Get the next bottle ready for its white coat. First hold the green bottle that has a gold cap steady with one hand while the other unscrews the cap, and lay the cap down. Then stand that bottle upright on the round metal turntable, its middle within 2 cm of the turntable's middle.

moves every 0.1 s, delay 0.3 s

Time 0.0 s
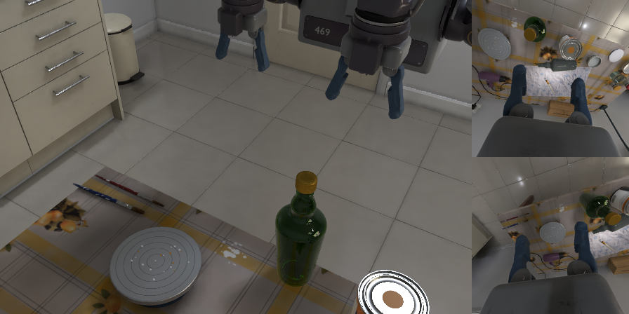C540 R502598434500600500585500447072e492532491 L542585379500600500585500447072e592531426

hold
B503495500
B510485500
B519472500
B523465500
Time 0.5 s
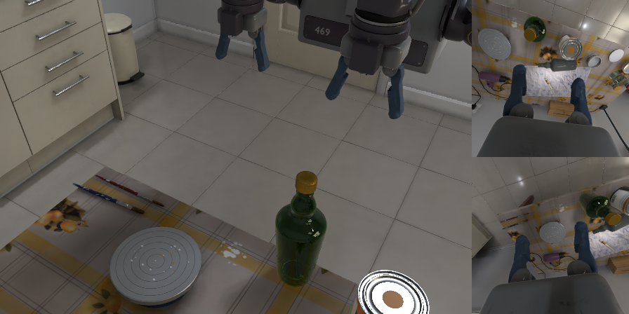C540 R502599434500600500585500447072e491532491 L542585379500600500585500447072e591531426

B522466500
B515477500
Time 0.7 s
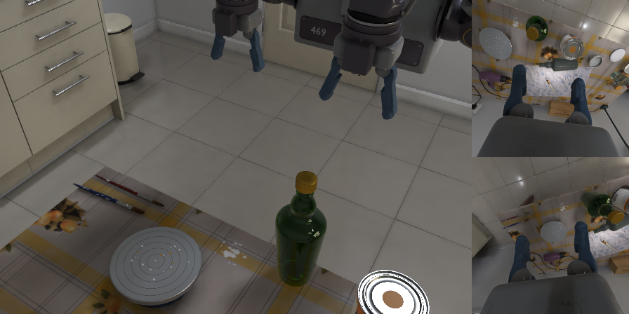C540 R498599434500600500585500447072e489532491 L538585379500600500585500447072e589531426

hold
hold
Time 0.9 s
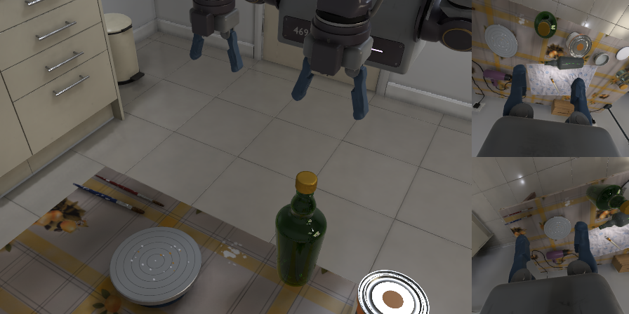C540 R486598434500600500585500447072e476532491 L526585379500600500585500447072e576531426

hold
hold
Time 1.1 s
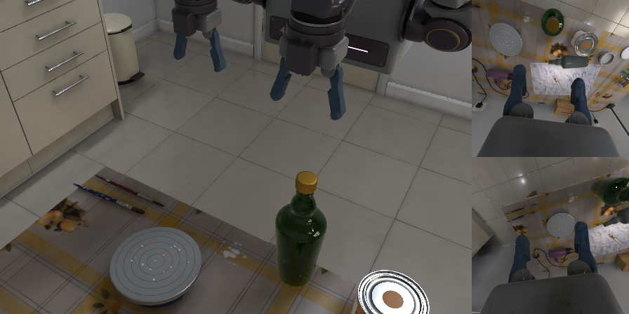C540 R483598434500600500585500447072e472532491 L523585379500600500585500447072e573531426

hold
hold
